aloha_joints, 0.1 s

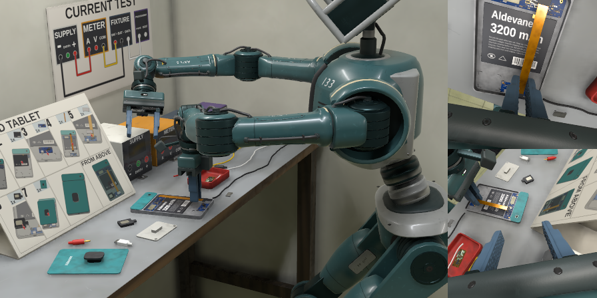R joints 91 27 -89 47 -46 82 -91, 607 -124 153, -8 72 -69, 96 24 14, 60. L joints 90 16 -99 91 90 -81 64, 448 14 28, 0 1 -100, -20 -98 -1, 11. Torso joints 311. Base. Camera 195 1616 704, 10 -94 -32, -99 -10 -3
[1.574, 0.276, -1.730, 1.590, 1.570, -1.418, 1.114, 0.10, 1.580, 0.478, -1.546, 0.817, -0.795, 1.426, -1.582, 0.55, 0.311, 0.000, 0.000, 0.000]

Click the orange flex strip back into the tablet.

[1.570, 0.271, -1.732, 1.584, 1.567, -1.416, 1.117, 0.00, 1.581, 0.478, -1.546, 0.817, -0.795, 1.426, -1.582, 0.55, 0.311, 0.000, 0.000, 0.000]
